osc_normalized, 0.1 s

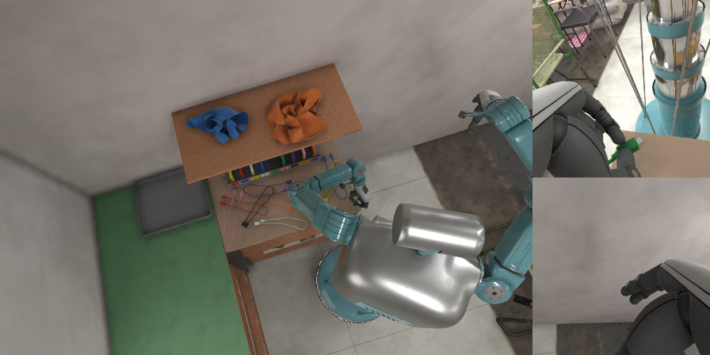R 472 -23 654, 0 0 -100, 100 0 0, 96, tips 15 -12 123, 21 106 124, 4 106 125. L 272 186 24, -30 20 -93, 21 97 14, 2, tips 18 -35 107, 19 -58 107, 6 -45 63. Base. Camera -225 274 1653, 27 21 -94, 39 -92 -9

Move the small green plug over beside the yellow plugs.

[0.000, 0.000, 0.000, 0.000, 0.000, 0.000, -1.00, 0.000, 0.000, 0.000, 0.000, 0.000, 0.000, 0.000, 0.000, 0.000, -0.064, 0.102, -0.014, 0.006, 0.003, -0.156, 0.99, 0.000, 0.000, 0.000, 0.000, -0.007, 0.001, 0.000, 0.000, 0.000, 0.000, 0.000, 0.000]
